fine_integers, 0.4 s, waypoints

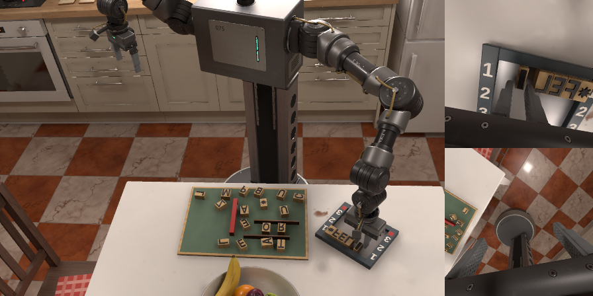R 371 -300 1192, 0 0 -100, -34 -94 0, 110. L 466 571 781, 0 0 -100, -26 -97 0, 20. Camera 1389 721 1999, -62 -42 -66, -48 87 -10
37089,-30024,119152,30932,-5474,-26,11000,46594,57130,78051,31131,-4148,-7,1986

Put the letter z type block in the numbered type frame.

37063,-30056,119157,30928,-5511,-22,11000,46521,57117,80096,31148,-4016,-24,1986
